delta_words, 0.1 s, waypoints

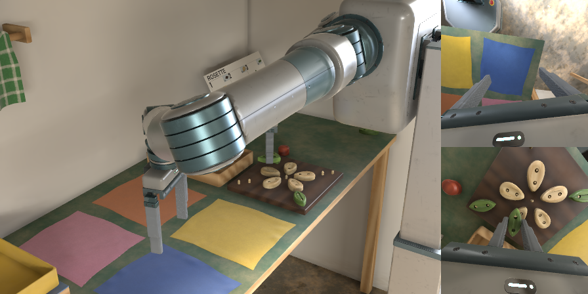R 148 808 1623, 0 100 0, -7 0 -100, 35. L -128 669 989, 0 100 0, -33 0 -94, 128. Base. Camera 890, -1 43 90, 100 2 0

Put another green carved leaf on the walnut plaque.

R left 31 down 1 near 25 ccw 5 tipleft 1 close 35 L up 1 cw 1 B500500500
